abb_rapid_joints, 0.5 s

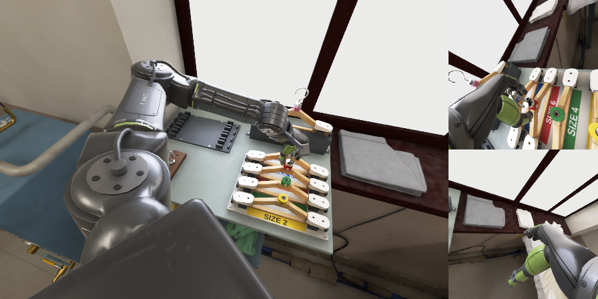R joints 94 27 -64 87 -120 97 -128, 578 -113 399, 0 0 -100, 100 0 0, 96, tips 15 -12 123, 21 106 124, 4 106 125, -13 107 122, -28 104 102. L joints 79 67 -95 114 49 -52 54, 487 275 139, 0 0 -100, -99 14 0, 41, tips 15 -19 124, 23 -74 125, 6 -75 125, -10 -40 66, -22 -39 60. Torso joints 470. Base. Head 54 48. Camera 70 66 641, 39 54 -74, 81 -59 0
T_ROB_R: MoveAbsJ [93.7,26.9,-64.0,87.2,-120.0,96.8,-128.4], vmax, fine, tool0;
T_ROB_R: g_MoveTo 96.0;
T_ROB_R: Set_thumb [14.9,-12.0,123.1];
T_ROB_R: Set_index [21.1,105.6,124.2];
T_ROB_R: Set_middle [3.9,106.3,125.3];
T_ROB_R: Set_ring [-12.5,106.7,121.6];
T_ROB_R: Set_little [-28.2,104.4,102.2];
T_ROB_L: MoveAbsJ [78.5,66.9,-95.0,114.1,49.4,-52.2,53.9], vmax, fine, tool0;
T_ROB_L: g_MoveTo 40.6;
T_ROB_L: Set_thumb [15.2,-19.0,124.2];
T_ROB_L: Set_index [23.4,-74.3,125.4];
T_ROB_L: Set_middle [6.1,-74.7,125.5];
T_ROB_L: Set_ring [-10.0,-40.2,66.1];
T_ROB_L: Set_little [-21.7,-38.6,59.5];
Set_torso [469.8];
Set_base [0.0,0.0,0.0];
Set_head [54.1,47.8];

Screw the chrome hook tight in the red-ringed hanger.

T_ROB_L: MoveAbsJ [76.9,65.7,-94.9,114.0,45.6,-53.7,59.5], vmax, fine, tool0;
T_ROB_L: g_MoveTo 40.8;
T_ROB_L: Set_thumb [15.3,-18.6,124.2];
T_ROB_L: Set_index [23.9,-74.4,125.5];
T_ROB_L: Set_middle [6.2,-74.7,125.5];
T_ROB_L: Set_ring [-10.0,-40.3,65.8];
T_ROB_L: Set_little [-21.2,-39.1,59.2];
